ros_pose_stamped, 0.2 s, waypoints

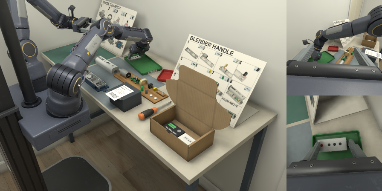R 685 72 28, 16 60 -78, 96 -28 -2, 78. L 457 125 263, 47 -88 -7, -88 -47 -6, 110. Base. Camera -339 -1097 766, 56 61 -56, 72 -69 -3
right_pose: {position: {x: 0.6847, y: 0.0716, z: 0.0285}, orientation: {x: -0.758, y: -0.562, z: -0.259, w: 0.204}}
right_gripper: {position: 0.0780}
left_pose: {position: {x: 0.4575, y: 0.1250, z: 0.2629}, orientation: {x: 0.617, y: -0.393, z: 0.595, w: 0.334}}
left_gripper: {position: 0.1100}
base: {forward: 0.0000, left: 0.0000, turn_left: 0.000}

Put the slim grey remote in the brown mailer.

right_pose: {position: {x: 0.6955, y: 0.0681, z: 0.0273}, orientation: {x: -0.753, y: -0.570, z: -0.263, w: 0.197}}
right_gripper: {position: 0.0775}
left_pose: {position: {x: 0.4575, y: 0.1253, z: 0.2630}, orientation: {x: 0.617, y: -0.393, z: 0.595, w: 0.333}}
base: {forward: 0.0006, left: 0.0004, turn_left: 0.001}
